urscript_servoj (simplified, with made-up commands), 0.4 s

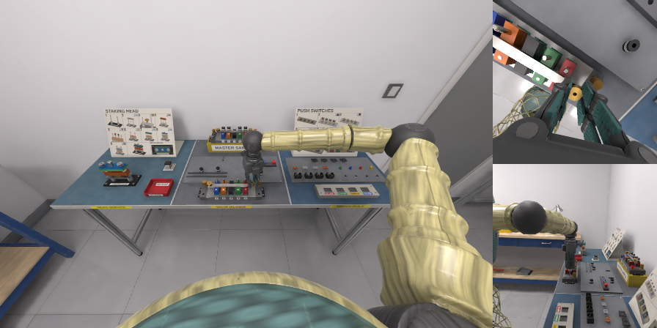R joints 94 45 79 117 -92 -81 64, 652 -132 86, 1 0 -100, 11 -99 0, 20. Torso joints 680. Head -10 42. Camera 133 -15 677, 73 -12 -67, -17 -99 0
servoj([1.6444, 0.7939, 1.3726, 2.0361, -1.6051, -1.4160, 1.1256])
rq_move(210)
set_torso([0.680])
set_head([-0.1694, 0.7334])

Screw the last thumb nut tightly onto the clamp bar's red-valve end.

servoj([1.6437, 0.7965, 1.3743, 2.0381, -1.6032, -1.4145, 1.9618])
rq_move(231)
set_torso([0.678])
